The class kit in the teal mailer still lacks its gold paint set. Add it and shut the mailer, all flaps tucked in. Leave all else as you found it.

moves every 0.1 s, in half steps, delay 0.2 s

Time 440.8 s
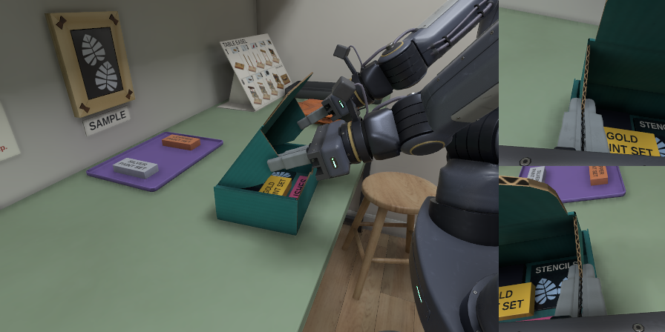C526 R529562423424557532542504591002e633487432 L509562373412537531531496595001e578482306

R503510497499500496500
hold
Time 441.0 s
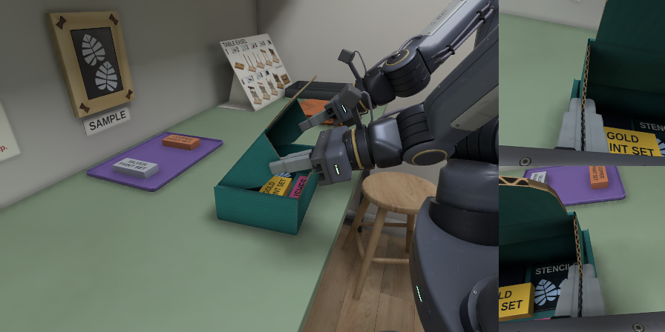C526 R529563423422554533542505591002e632487432 L509563373411533531532495595001e577482309

R501508498
hold
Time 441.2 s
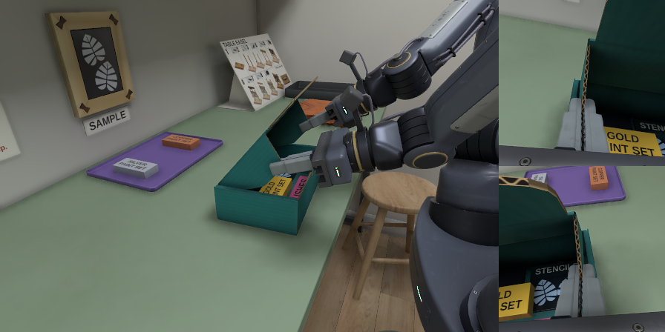C526 R529564423422553533542505591002e631487432 L509564373411532532532495595001e577482310

R500500500500500500500
hold
hold
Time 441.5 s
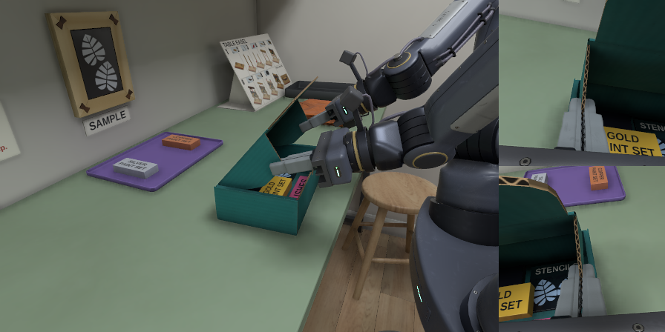C526 R529564423422553533542505591002e631487432 L510564373411532532532495595001e577482310

hold
hold
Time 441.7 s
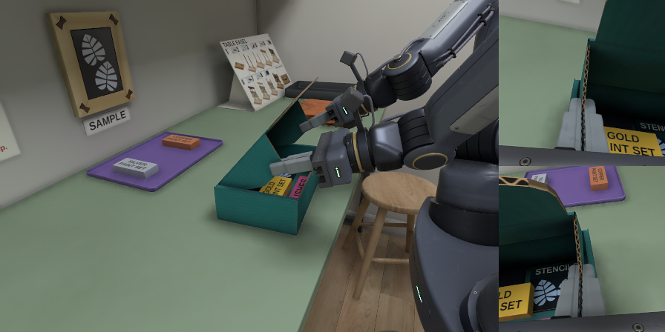C526 R529564423422553533542505591002e631487432 L509564373411532532532496595001e577482310

R501498498500500500540
R501498498500500500540
R501498498500500500540
R501498498500500500540
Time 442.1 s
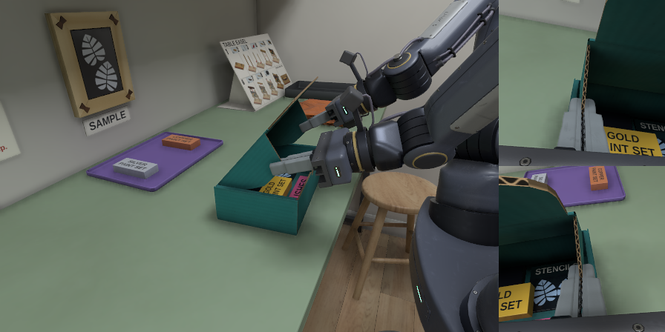C526 R529564423422553533542505591002e632487432 L509564373411532532532496595001e577482310

R500500500500500500540
R500500500
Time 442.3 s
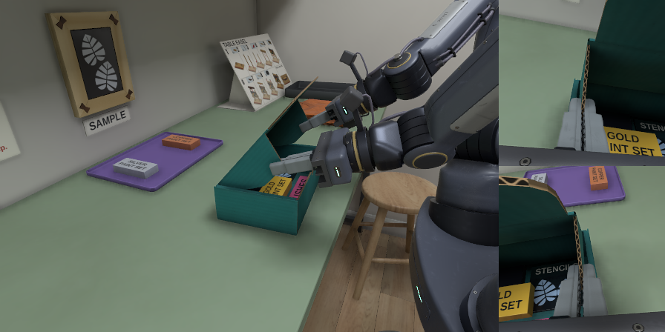C526 R529564423422553533542505591017e632487432 L509564373411532532532496595001e577482310

hold
hold
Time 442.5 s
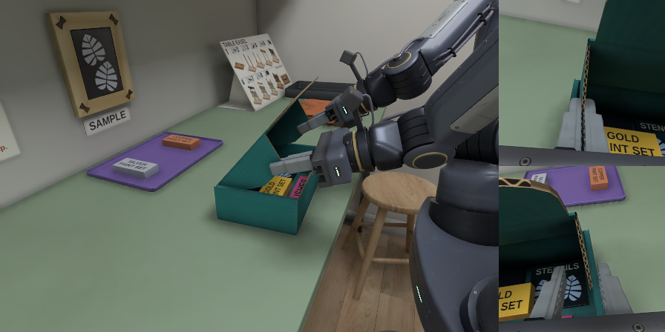C526 R529564423422553533542505591042e631487432 L509564373411532532532496595001e577482310

hold
hold
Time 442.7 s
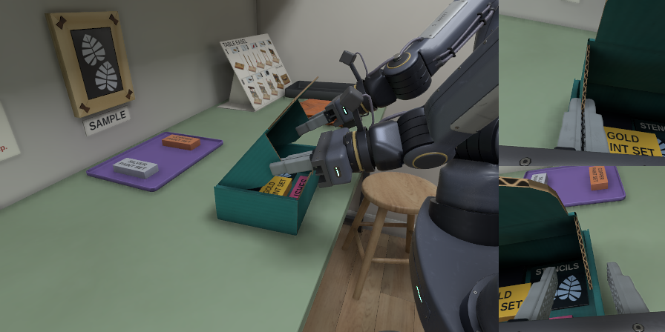C526 R529564423422553533542505591050e631487432 L509564373411532532532495595001e577482310

R506496500502498494500
R518486502511488485500
R528476503519478481500
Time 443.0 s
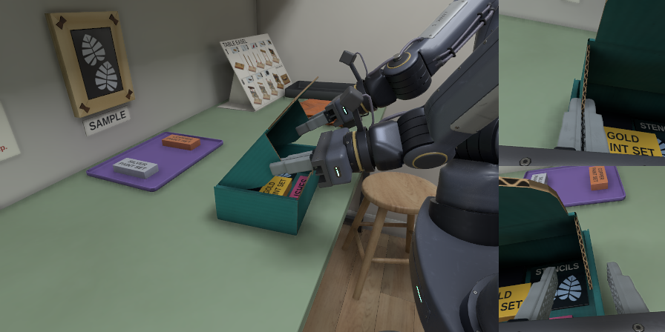C526 R529564423422553533542504591050e632487432 L509564373411532532532495595001e577482310

R530470510521476480500
R528468518522476478500
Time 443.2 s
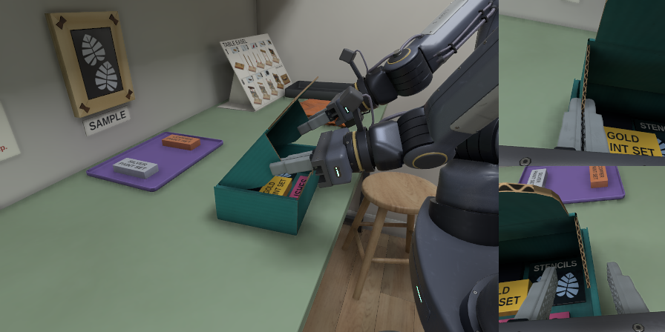C526 R531563423424556533539500592050e635488433 L509564373411532532532496595001e577482310

R521468526523474476500
R517468531523474476500
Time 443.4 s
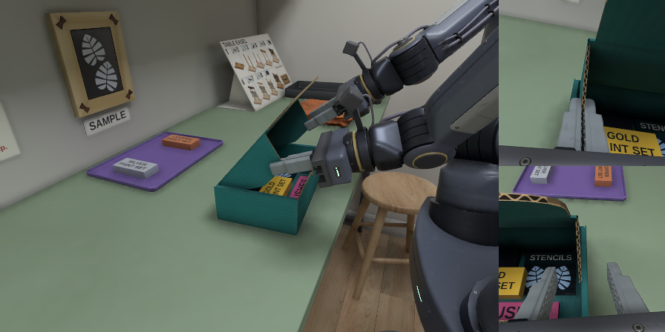C526 R534560424425559530530490595050e642490436 L510564373411532532532496595001e577482310

R513466532523474476500
R510462528523474476500
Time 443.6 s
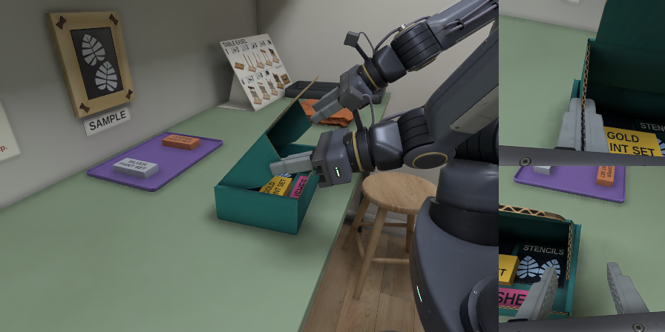C526 R537556427427563528520480596050e647493438 L510564373411532532532496595001e577482310

R502458520522474478500
R497452510521472480500
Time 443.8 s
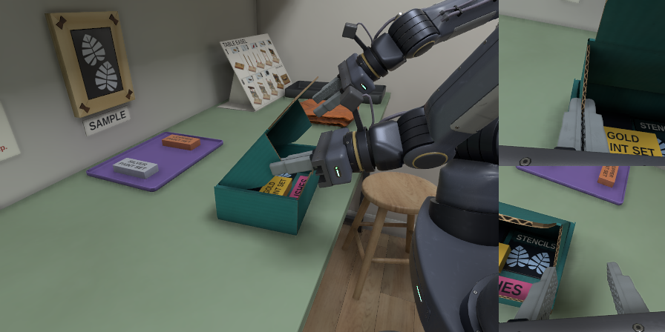C526 R538553430430567527509472595050e651495440 L510564373411532532532496595001e577482310

R491446503521472480500
R487444500521470480500
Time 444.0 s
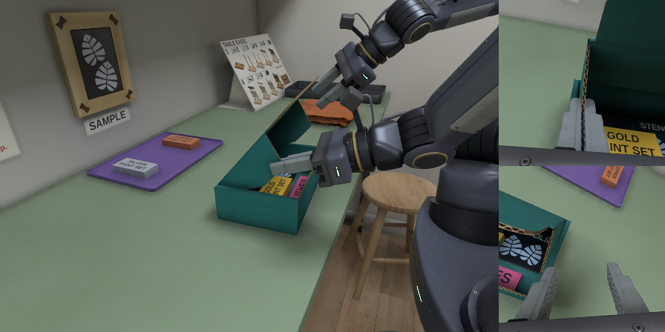C526 R538547433434571525495462593050e651496441 L510564373411532532532496595001e577482310

R485442499521470480500
R485444499521470482500
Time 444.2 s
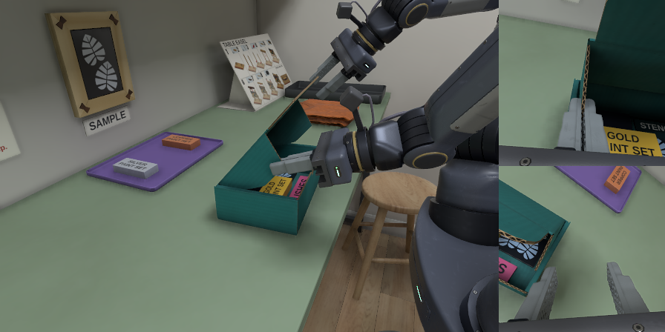C526 R537541433437574524482456588050e648495441 L510564373411532532532496595001e577482310

R485446495521470482500 L501508498498500493500
R482450490521470482500
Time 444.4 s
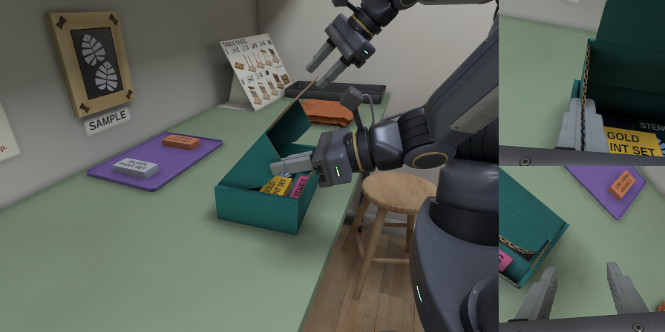C526 R536535433440577522469452582050e646494440 L510564373411532532532496595001e577482310

R477462480520470483500
R471478465520470485500
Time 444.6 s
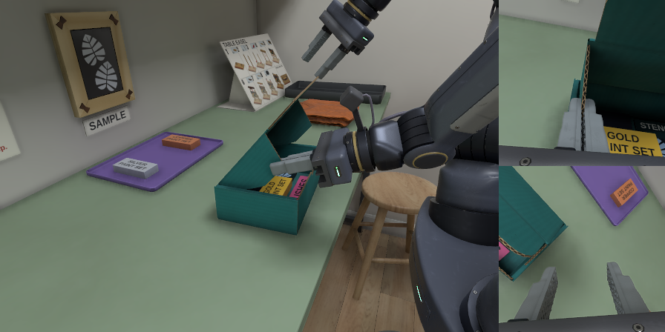C526 R534530433443579521457449574050e642492439 L510564373411532532532495595001e577482310

R464498444520470485500
R455512426520468485500
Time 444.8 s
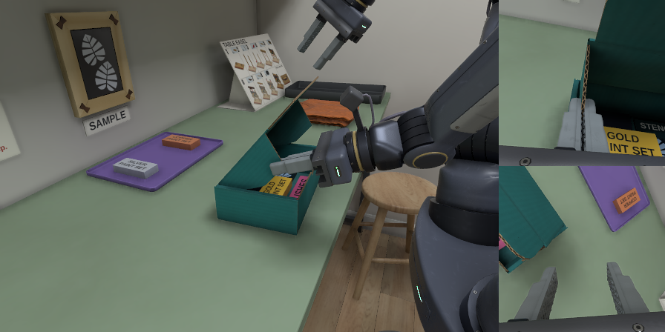C526 R532527431445581521449447567050e640491438 L510564373411532532532495595001e577482310

R452520421520466485500
R458520423517468487500
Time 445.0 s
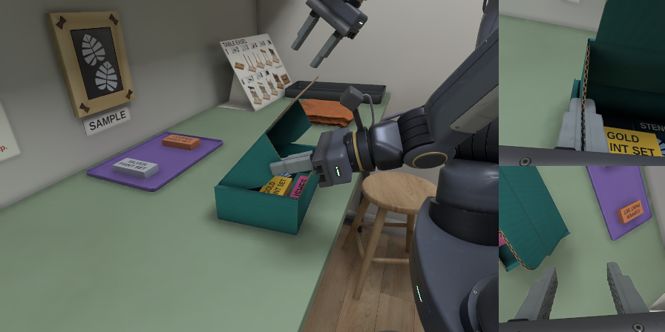C526 R529526426447582521439446557050e634488434 L510564373411532532532495595001e577482310

R473524434513476492500
R491526449508484494500
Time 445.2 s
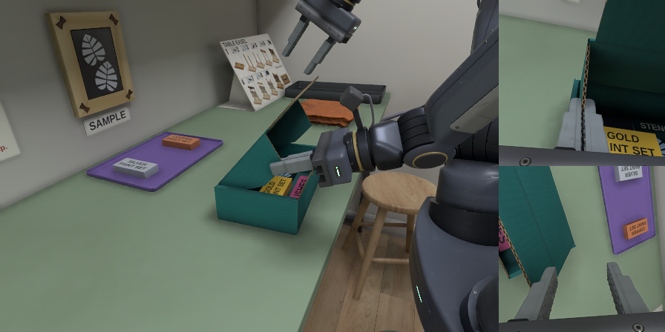C526 R522529415449584520427446542050e624485427 L510564373411532532532496595001e577482310

R510526470505490497500
R520526483
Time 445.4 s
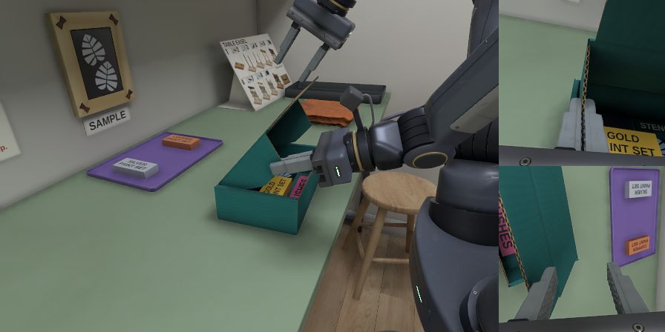C526 R520531410450584520423447536050e622484426 L510564373411532532532496595001e577482310

R523530493
R519536494
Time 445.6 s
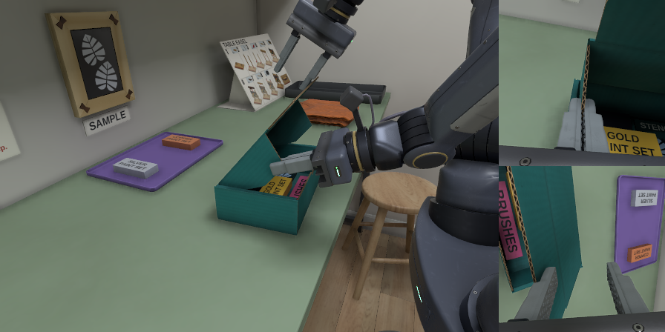C526 R521534406450584520421447531050e622484426 L510564373411532532532495595001e577482310

R514540496
R507542498
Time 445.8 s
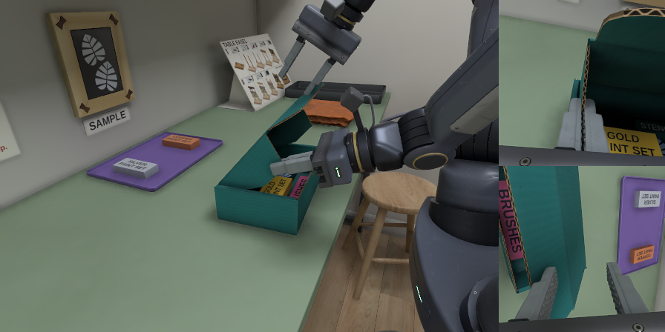C526 R523537405450584520422446531050e623484426 L510564373411532532532495595001e577482311

R499542502
R495536503
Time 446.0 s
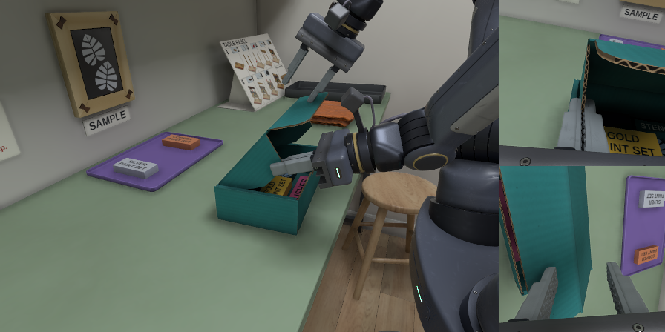C526 R524540405450584520421446531050e624484427 L510564373411532532532495595001e577482311

R499514502
R504490499
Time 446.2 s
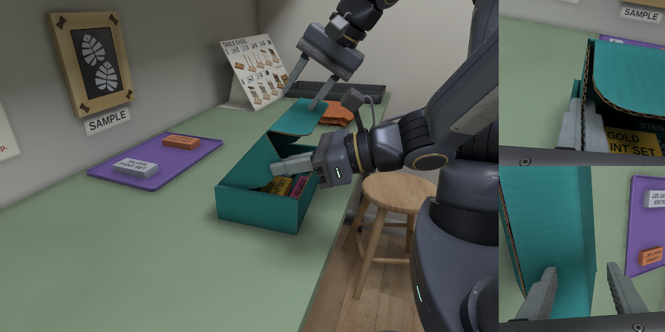C526 R524544405450584520421446531050e623484426 L510564373411532532532495595001e577482311

R506478500
R506478500
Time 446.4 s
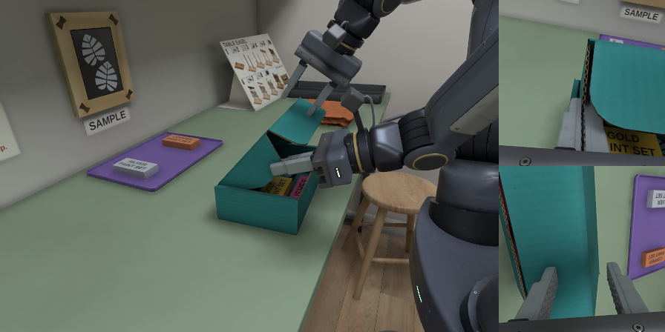C526 R524545405450585520421447531050e623484426 L510564373411532532532495595001e577482311

R504486499
hold
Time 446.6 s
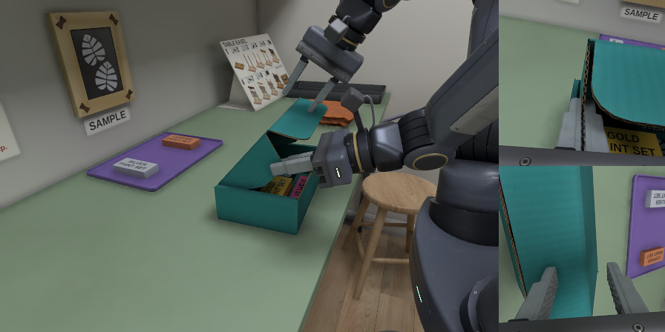C526 R524543405450585520421447531050e623484426 L510564373411532532532496595001e577482311

R502498501
hold
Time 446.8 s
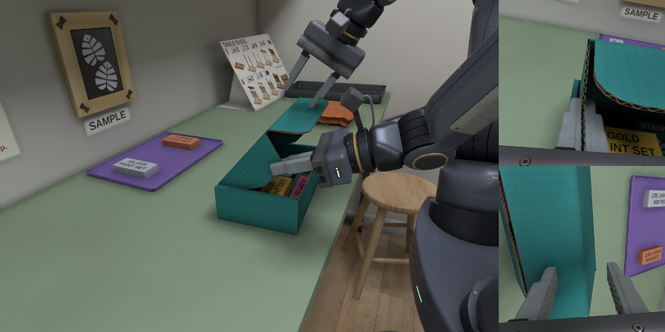C526 R524541405450585520421447531050e624484427 L510564373411532532532496595001e577482310

L500500500500500500500
hold
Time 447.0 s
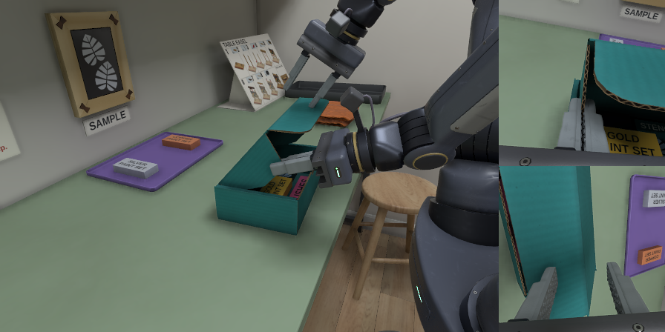C526 R524541405450585520421447531050e624484427 L510564373411532532532495595001e577482310

L500498500
hold
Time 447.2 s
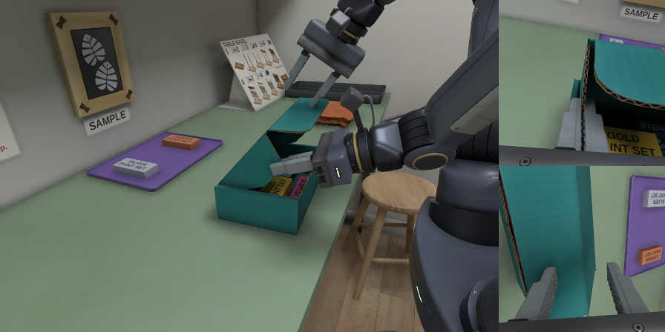C526 R525541405450585520421447531050e624484427 L510564373411531532532496595001e577482311

hold
L503498499501500498540
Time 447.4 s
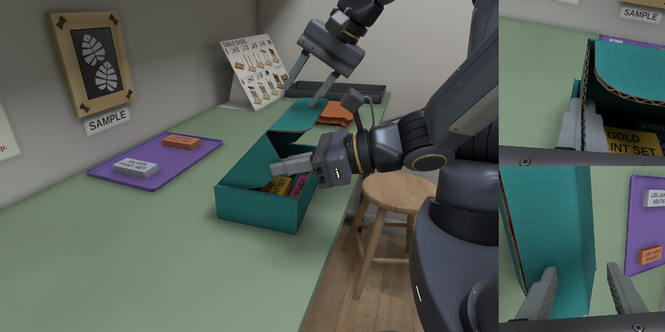C526 R524541405450585520421447531050e624484427 L510564373411531532532496595001e577482311

L503498499500500500540
L503498499500500500540
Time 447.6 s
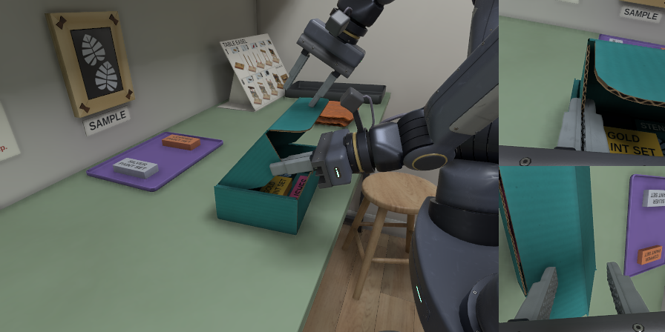C526 R524541405450585520421447531050e624484427 L510564373411532532532496594001e577482310

L504498495499500497540
L524494478492504487540
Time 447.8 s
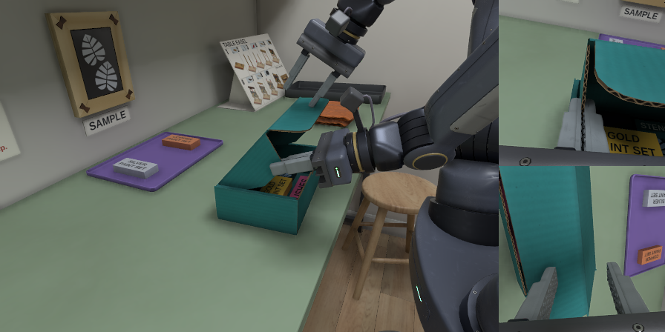C526 R524541405450585520421447531050e624484427 L510564373411532532533496594001e577482310

L540488461489508482537
R501500498 L529488444495510475500
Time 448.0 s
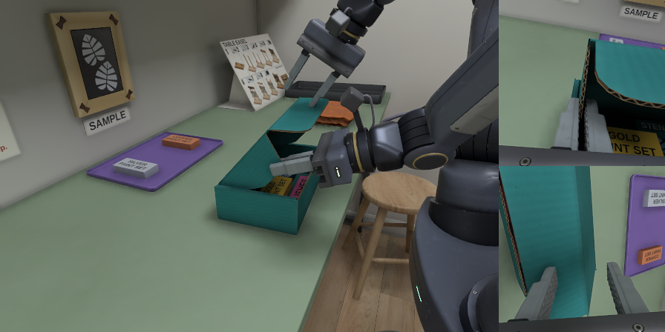C526 R525541405451585520421447531050e624484427 L510564373411532532532496595013e577482309

L499494439502506469500
L478498444505504464500
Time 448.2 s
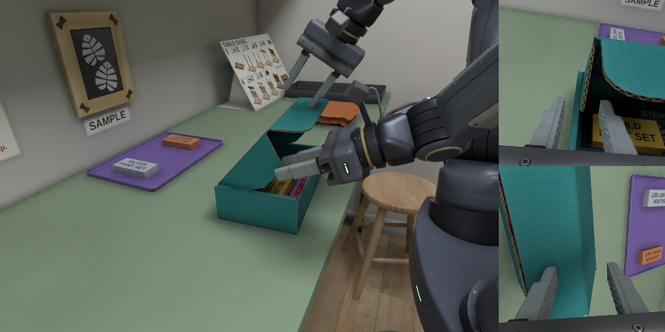C526 R525541405451585520421447531050e624484427 L514562369414540533535498594041e579482298

L469496458506504462500
L464496476503504465500
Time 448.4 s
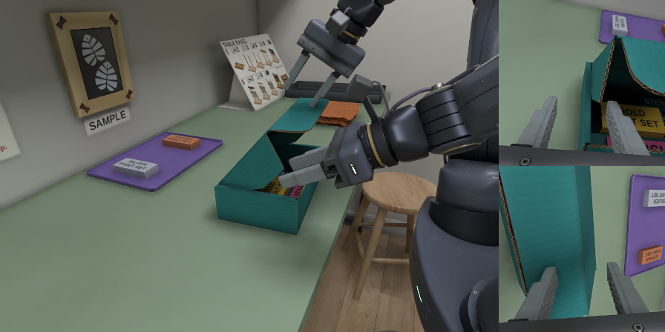C526 R524541405451585520421447531050e624484427 L514562361422551536537491593050e581487277

L459494489502506467500
L460496500501506471500
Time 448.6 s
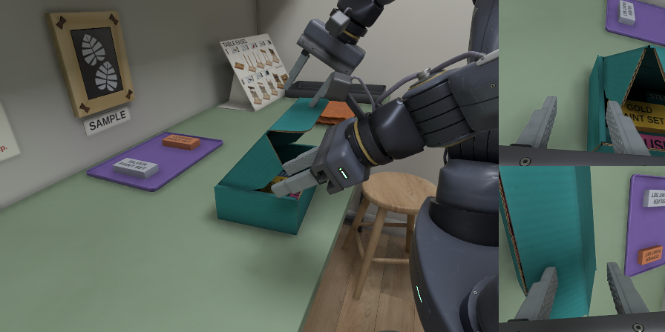C526 R524541405451585520421447531050e624484427 L511562357428559538536486592050e582488274

L462498507499506472500
L462502513496506473500
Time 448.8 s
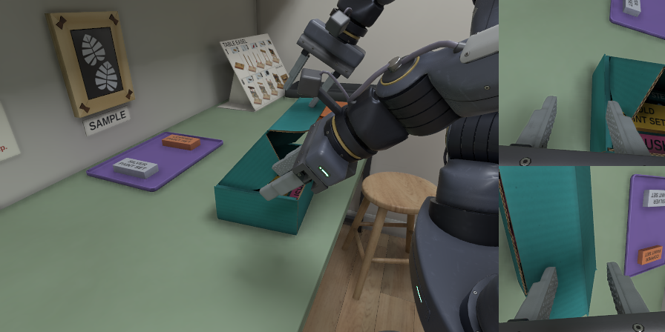C526 R524541405451585520421447531050e624484427 L507561356436566540536480591050e582489274

L458502520496508473500
L455504527496510473500
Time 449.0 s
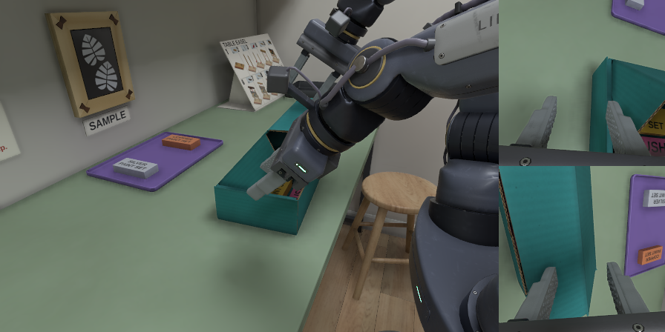C526 R524541405451585520421447531050e624484427 L501561357446574541535476590050e580486282

R503504499 L451504534495510469500
R507508498 L448506538496510467500
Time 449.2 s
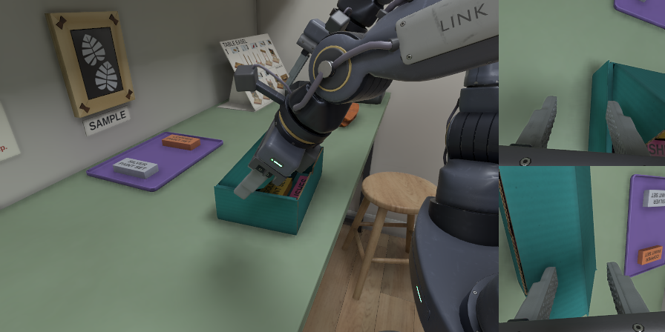C526 R524541405451585520421447531050e624484427 L496561359454579541535474590050e577484291

R509512497 L448506544497512465500
R509514497 L448506548495512465500
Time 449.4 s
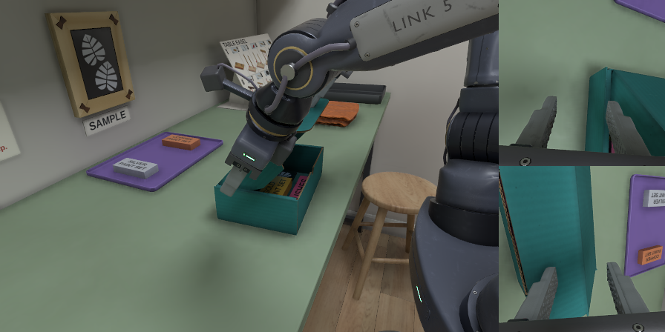C526 R525542405451585520421447531050e624484427 L490562362465585541535472589050e570484301

R509514497 L461510561493512468500
R509516497 L478518581493510470500
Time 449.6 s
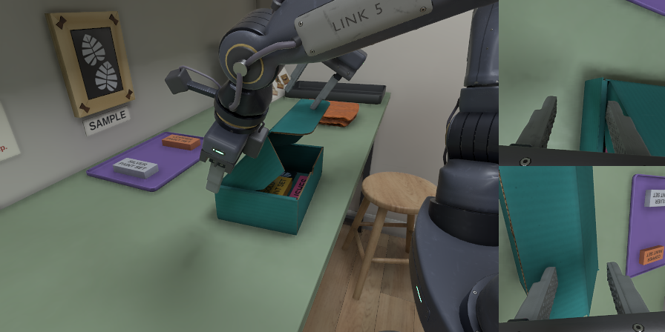C526 R525543405451585520421447531050e624485427 L486563366475588541535469588050e565485306

R509516497500500500500 L494522595494508475500
R509514497 L504524602492508479500
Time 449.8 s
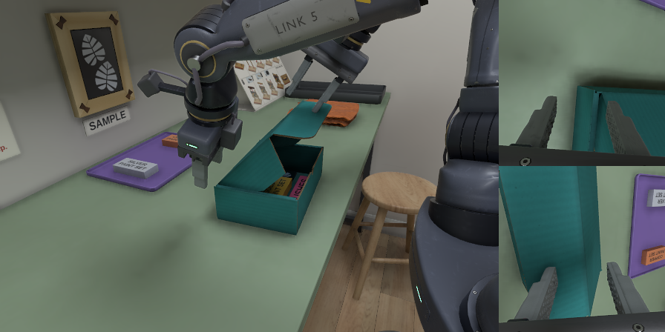C526 R526544404451585520421447531050e625485427 L481564372488591539535467588050e556488315

R509512497 L509528595494508481500
R509514497 L514534593493506483500
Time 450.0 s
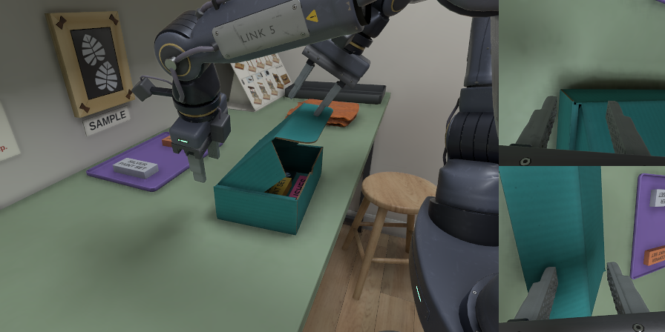C526 R527546404451585520421447531050e625485428 L480567384501593536535466587050e546496329

R508510496 L521544578496504488500
L528556556
